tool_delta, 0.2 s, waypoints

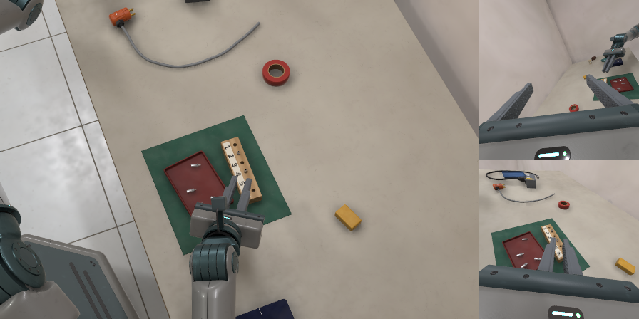R 13 1421 703, 18 51 84, 98 0 -21, 16. L -126 1194 1166, 77 7 -64, -63 29 -72, 128. Camera 1514, 1 88 47, 100 -1 0

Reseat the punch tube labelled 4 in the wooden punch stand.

R504500475501486500500 L500500500500500500500
